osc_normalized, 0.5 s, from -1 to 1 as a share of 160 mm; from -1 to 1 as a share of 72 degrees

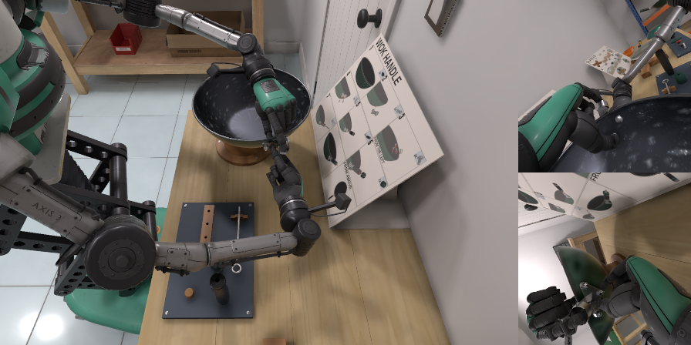R 517 -144 113, -23 86 46, 47 51 -72, 4, tips 15 33 124, 16 61 125, 6 43 74, -10 40 66, -21 39 60. L 515 -145 148, 4 -48 -87, -7 87 -49, 40, tips 16 -13 125, 15 -90 126, 6 -45 63, -10 -43 56, -22 -42 51. Base. Camera 341 -603 646, 17 60 -78, 96 -29 -1

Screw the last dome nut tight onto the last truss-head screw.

[-0.007, 0.006, -0.009, 0.000, 0.000, 0.000, 0.91, -0.016, -0.016, 0.005, 0.000, 0.000, 0.000, 0.000, 0.000, 0.000, 0.000, 0.000, 0.000, 0.000, 0.000, 0.000, 0.000, 0.000, 0.000, 0.000, 0.000, 0.000, 0.48, 0.000, 0.000, 0.000, 0.000, 0.000, 0.000, 0.000, 0.000, 0.000, 0.000, 0.000, 0.000, 0.000, 0.000, 0.000, 0.000, 0.000, 0.000]
